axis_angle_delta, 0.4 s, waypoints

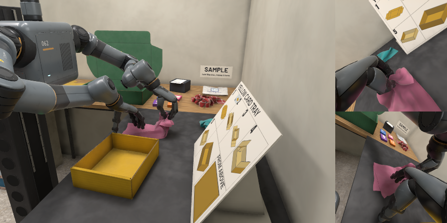R 386 -6 49, -1 0 -100, 54 84 0, 96, tips 17 -11 122, 29 106 124, 6 104 124, -18 104 122. L 540 76 79, -1 0 -100, -100 -10 1, 0, tips 17 -40 122, 24 -58 124, 6 -55 125, -13 -52 121. Base. Camera 680 -813 444, -14 92 -35, 99 16 1

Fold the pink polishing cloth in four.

right position: 0.0 0.0 0.0; gripper: 8.8; thumb: 0.0 1.1 0.1; index: -0.1 -0.6 0.1; middle: 0.0 -0.4 0.0; ring: 0.1 -0.4 -0.1
left gripper: 0.0; thumb: 0.0 -0.6 -0.2; index: 0.0 0.5 -0.2; middle: 0.0 0.3 -0.1; ring: 0.0 0.0 0.0
base: 0.0 0.0 0.0
